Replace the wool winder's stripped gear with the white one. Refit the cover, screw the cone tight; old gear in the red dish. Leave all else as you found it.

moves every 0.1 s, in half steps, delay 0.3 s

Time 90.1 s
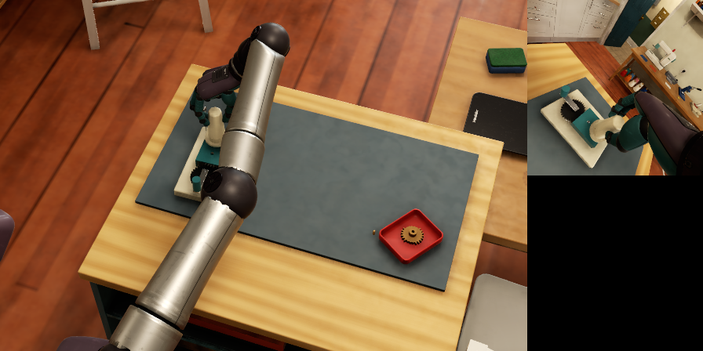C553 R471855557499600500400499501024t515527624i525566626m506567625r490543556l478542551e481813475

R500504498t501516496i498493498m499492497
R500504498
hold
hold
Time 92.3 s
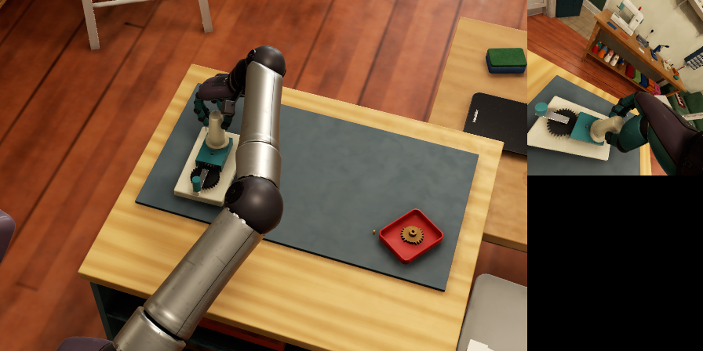C553 R471858557501600499422501562024t515527624i524566625m506566625r490543556l478542551e492792454

R500502498502630500500t502521494i499493498m500491497
R500502498502626498500t503523493i499492498m500490497
R500500498502624500500t504524492i499491497m500489496
R502500498502624498500e332488537
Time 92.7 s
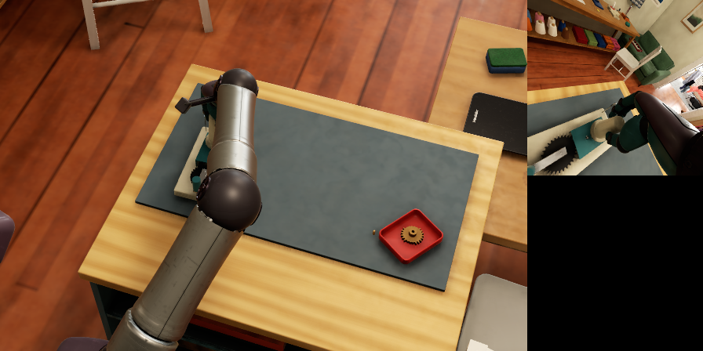C553 R471858557500600498484502599024t513527624i524565625m506566625r490543556l478542551e473774448

R502500498500626498500
R502498498499628496500t504524492i498490498m500488496
R500498498499630496500t504525491i498489497m500487495
R500498498499632494500
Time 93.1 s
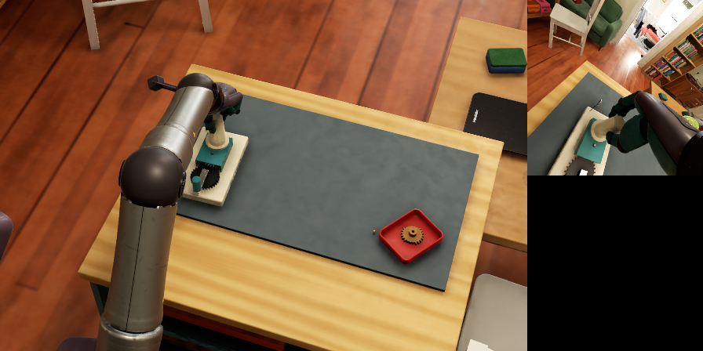C553 R471858557498600499551502586023t514528624i524566625m506567625r490543556l478542551e446769453

R500498498497634496500t503524492m500488496
R500498498497634496500i499490497m500489496
R497500496498616498500t501513497i499495499m500494498
R497500496498582498500t500502500i499500500m500499500
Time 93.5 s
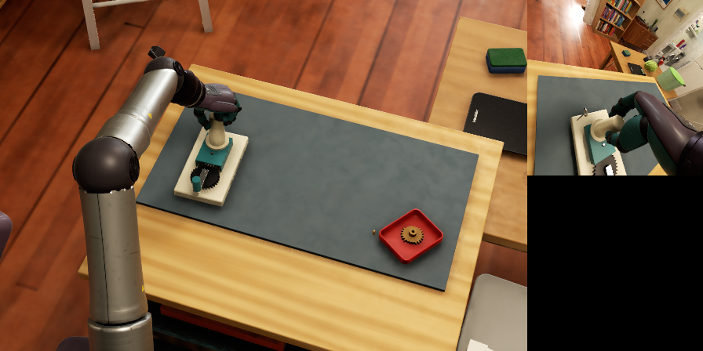C553 R471858557498600501595502531023t515527624i524566625m506566625r490543556l478542551e431779464

R497500496498548498500t501498500i500502500m500502500
Rt501497500i500504500m500504500
R497500496498488500500t501497500i500505500m500504500
R500498498498442500500m500503500
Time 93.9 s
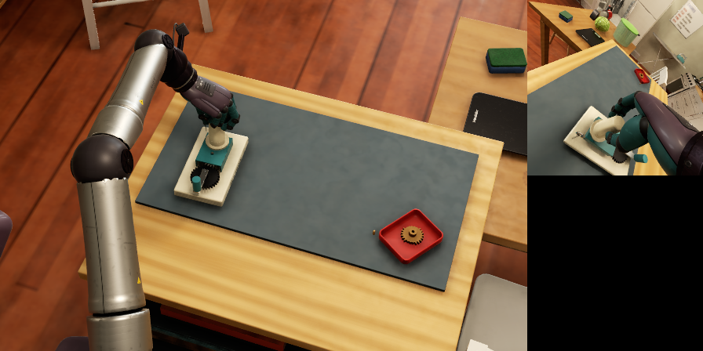C553 R471858557499600501597501475025t514526624i524566625m506567625r490543556l478542551e430790474

R499496496500400500500t500498500m500501500r500499502l500499501
R499496496500376500500r500498506l501498505
R497498495500364500500m500501500r500499504l500499504
R497498496502362500500r500497504l501498504
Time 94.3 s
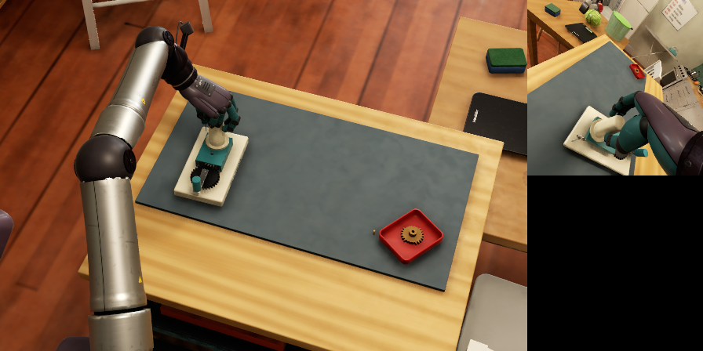C553 R471858557499600500598501482033t515523624i524571625m506571625r490543556l478542551e430787472

R497498496502362500500r500498504l500499504e590432422
R497498496502366500500l501499504
R499496496502368500500l500501503
R500496498504372501500r500500502l501500502
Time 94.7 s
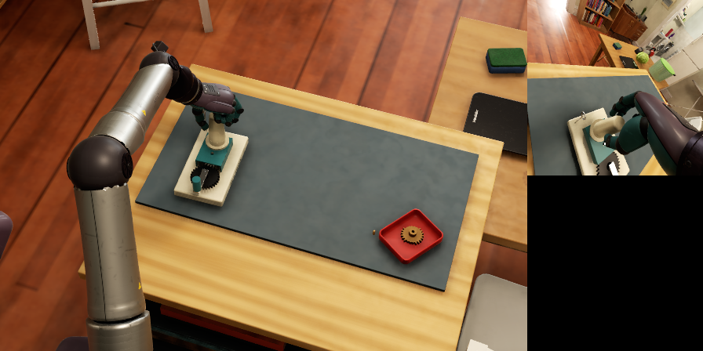C553 R471859557499600499590502544034t515522624i524571625m506572625r490541561l478540555e433775461

R502494500504376501500l500500501
R502492500504376501500r500501501
R502490502505372503500r500501501
R504488499505366503500
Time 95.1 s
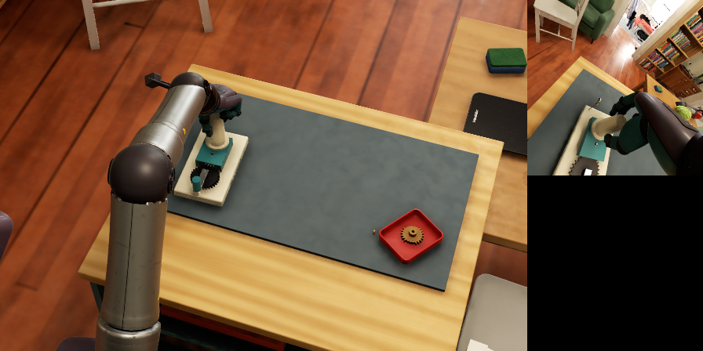C553 R471859556500600497536503593035t515522624i524571625m506572625r490539564l479539559e453769451

R506488501505364505500
R508488498505362505500
R506492499503362505500
R505496497501372506500
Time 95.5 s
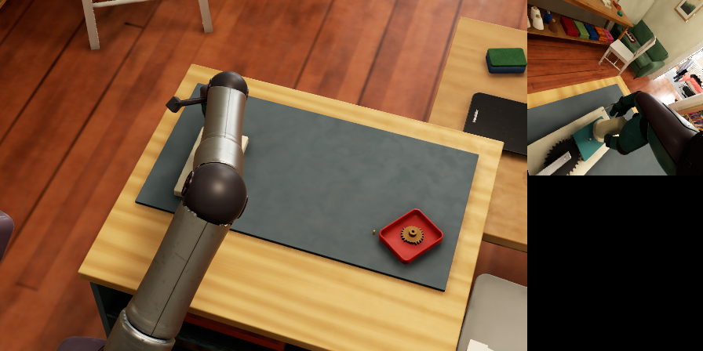C553 R470859557501600498459503591035t515522624i524571625m506572625r490540566l478539560e486784450

R504500497501386504500
R503502495498398502500t500504500i500497500m500497500
R501502494498422502500t500505500i500495500m500495500
R499502494498446500500t500505500
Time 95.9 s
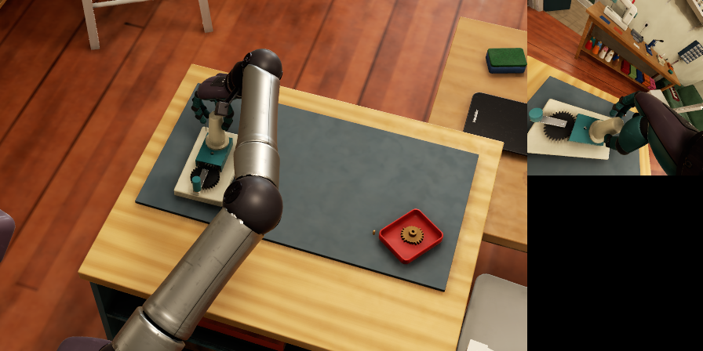C553 R471858557501600500412501547035t515522624i524571625m506572625r490540566l478539560e492799460

Rt500499500i500495500m500495500
R499500494498486500500t500505499i499498500m500499500
Rt501519494i498492497m500493497r500500498l501501498
Rt503533488i498486495m499488494r500500497
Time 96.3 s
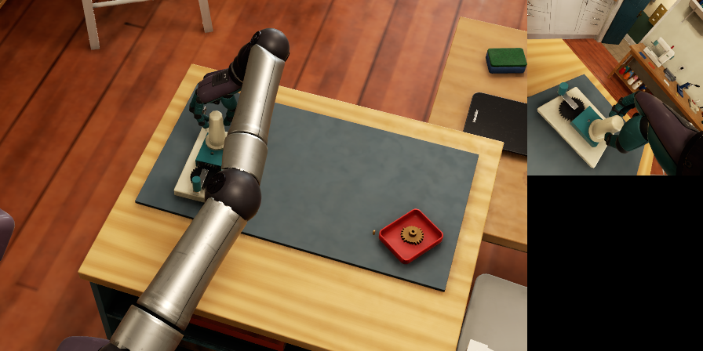C553 R471858557500600500400500499028t515525625i524567625m506567625r490540566l478539560e480815476

Rt503534487i498484495m499487494l501500497
Rt503534486i498483494m499486494r500500497l501500497
R499498496500508500500t503533487r500500497
R499498496500532500500t503531488i498484495m500487495r500500497l500500498
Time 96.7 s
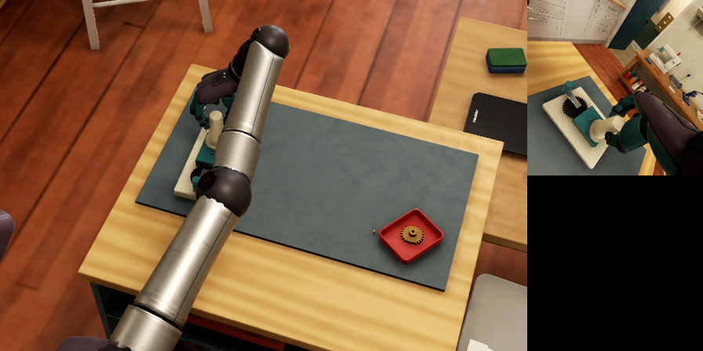C553 R471858557499600500400499495024t515527624i524566625m506565624r490540564l479540558e479816477

R499498496502554500500t503529490i498486496m501489496r500500497l500500498
R499498496502574500500t503526491i498488496m501491496l500500498e582428411
R497498496500592500500t503523493i498489497m500491497r500501497l500501498
R497498496500608500500t503520494i498490497m500492497l500501498
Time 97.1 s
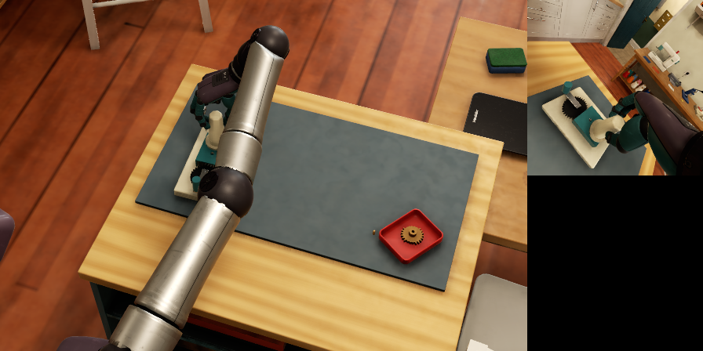C553 R471858557500600499400500504023t515527624i524566625m505565624r490540561l479539555e484811472

R497498496500618500500t502515496i499493498m500495498r500501498l500501498
R497500496502624502500t502513497i499495499m500497499r500501498
R499500496502624502500t503515496i499494499m500496499l500501499
R497500496502626500500t504519495i499492498m500494498r499501499
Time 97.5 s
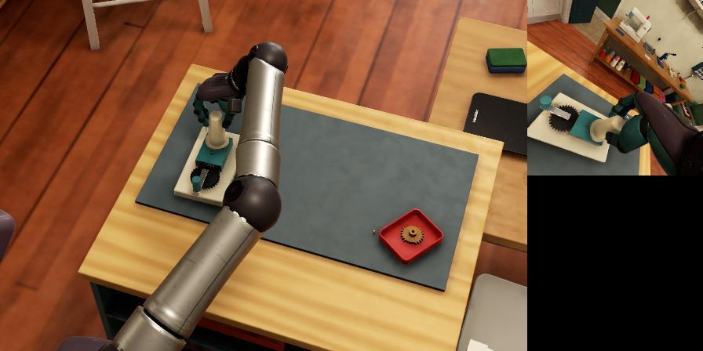C553 R471858557500600499415501553024t514526624i524566625m506565624r490541558l479540552e493796456

R497502496502626500500t505522493i499491497m500492497r499502500
R497502496502624498500t506523493i498490497m500491497
R499500496502622500500t507524493r500501500
R499500496500622500500t507526491i498488496m500489496
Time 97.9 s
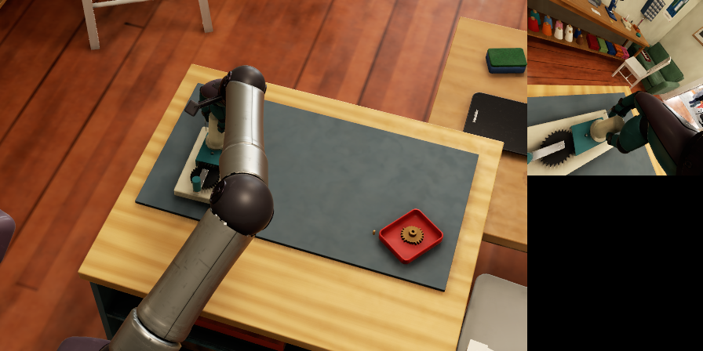C553 R471858557500600498469501595024t512527624i524565625m506566624r490542556l478542551e480777448

R500498498500622498500
R498498498499624496500
R498498498499626496500t506525492
R498498498499626496500
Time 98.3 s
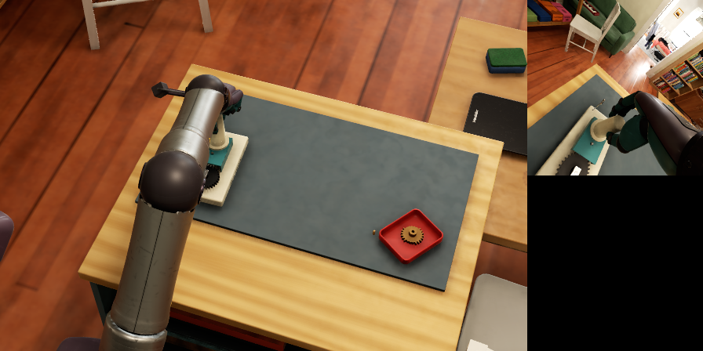C553 R471858557498600499528501596023t513528624i524566625m506566624r490543556l478542551e458769450

R498498500499626496500t505524492m500490496e426568575
R498498500499626496500t505523493i498488497m500490497
R498498500499626496500t505522493i498489497m500491497
R498498498497620496500t504517495i498492498m500493498
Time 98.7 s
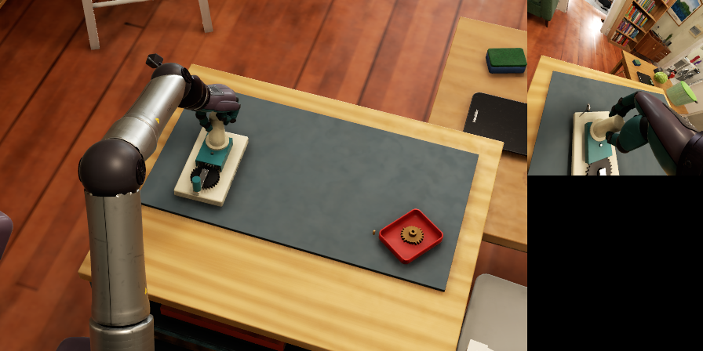C553 R471858557498600500588502548023t514527624i524566625m506566624r490543556l478542551e433775461

R498498498498592498500t502506498i499498499m500498499
R498498498498560498500t500499500i500501500m500501500
Rt500497500i501503500m500503500
R497498496498506500500t501496500i501505500m500505500
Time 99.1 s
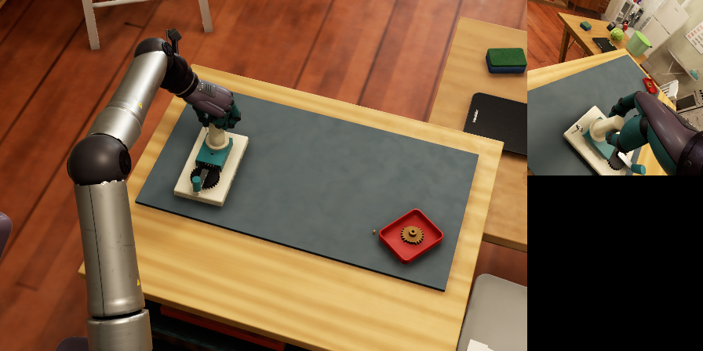C553 R471858557499600501598501481024t514527624i524566625m506566624r490543556l478542551e430790474

R498498498498460500500i500504500m500504500
R500496498500416500500t501497500i500502500m500502500r500499501l500499501
R499494496500382500500t501499500r500500503
R499496494502366500500i499500500r500498506l501498505
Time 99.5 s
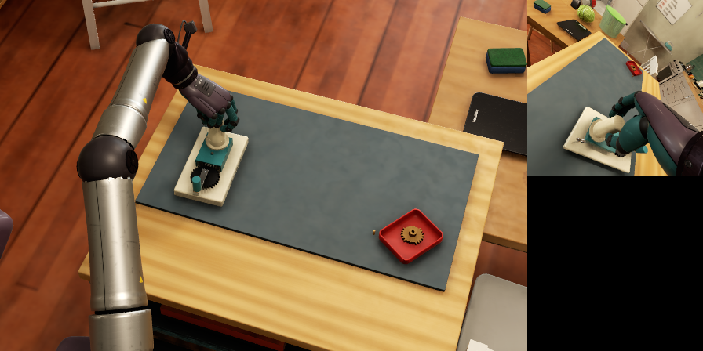C553 R471859557500600500594500465032t514523624i525570625m506570624r490543556l478542551e431793476

R497498495502360500500i499501500m500501500r500499504l501499504
R497498496502360500500r500497504l501498504
R497498496502364500500m500501501r500498503l501499503
R499498496502368500500r500499503
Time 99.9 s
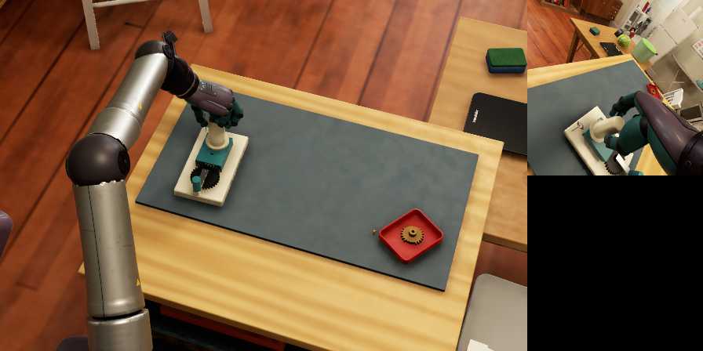C553 R472858557499600499597501526035t515521624i524571625m506571624r490541560l478540554e432776462

R500496498502372500500e657486449
R502494498504374499500r500501502l500500501
R502492500504374501500l500500501
R504490499505372503500
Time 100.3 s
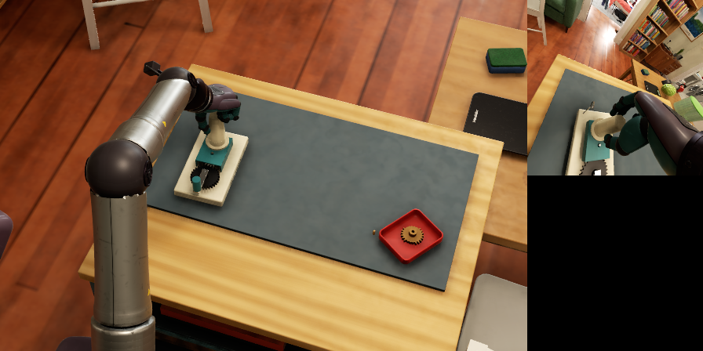C553 R471859557499600498552502585036t515521624i523572625m506572625r490540564l479538558e450769452

R504486501505368503500l500501501
R506486501505364505500
R506488499505362505500
R508492498503360505500
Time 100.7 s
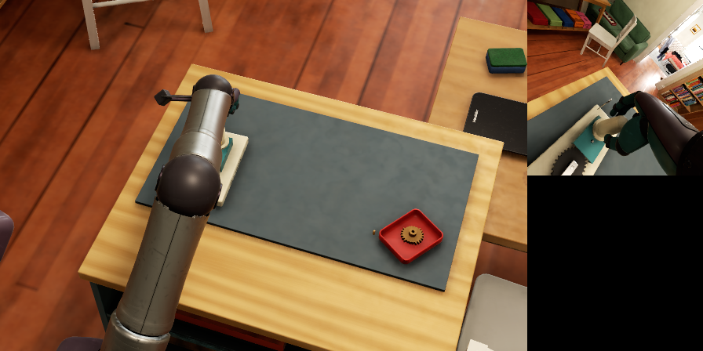C553 R470860557501600497485503599036t515521624i523572625m506572625r490540566l479538559e479777449

R507496496501366504500
R505500497501378504500
R503502495501392504500
R501502496498412502500t500504501i500496501m500495500
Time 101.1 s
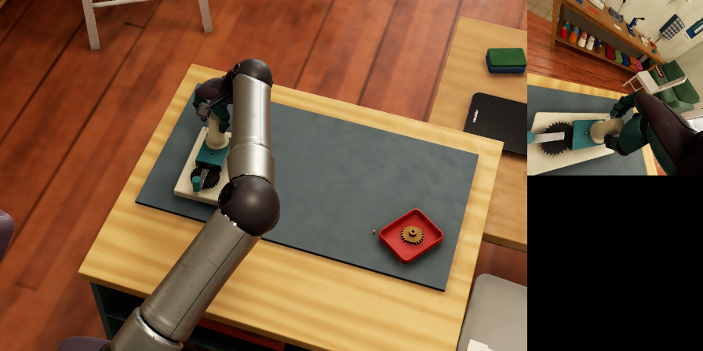C553 R471858557501600500421501561036t515521624i523572625m506572625r490540566l479539560e492798458

R501502494498436502500
R498502492498462500500t500504500i500495500m500495500
R500500492t500506500i500495500m500496500
Rt501509498i500495499m500497499r500500499l500500499
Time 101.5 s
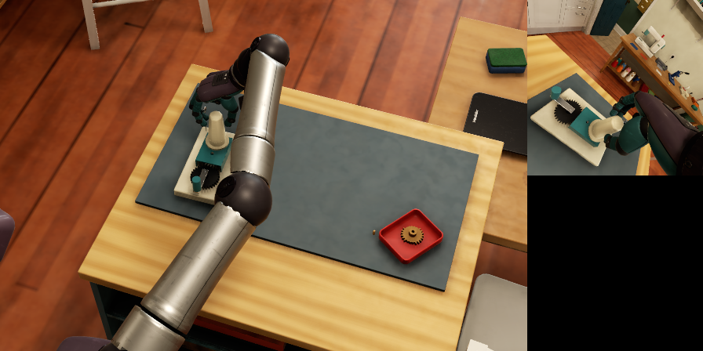C553 R471858558500600501400500507032t515523625i523570626m506570626r490540566l479539560e483813474

Rt502520494i499491497m500492496r500500497l500500497
Rt503527490i498487495m499489494l501500497
Rt503523492i498489496m499491496r500500497
R499498496500502500500t503525492i498487496m500489496r500500497l501501498
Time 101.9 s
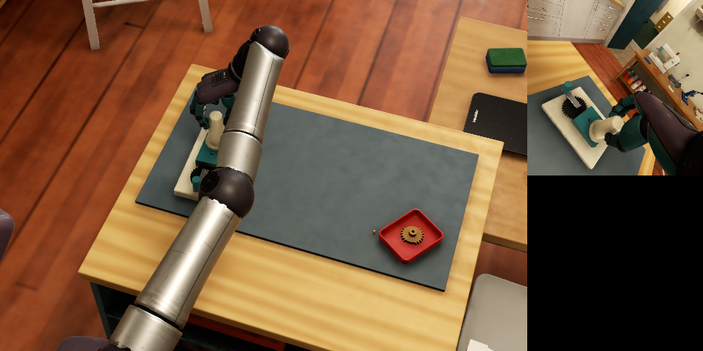C553 R471858557499600500400499496026t515525625i524566626m506566625r490540565l479539559e480816477

R499498496500520500500t503527491i499486496m500488496l501500498
R499498496500544500500r500500497l500500498
R499498496500566500500t503525492i498488497m500490497r500500497l500500498
R499498496500586500500t503523493i498489497m500491497l500500498
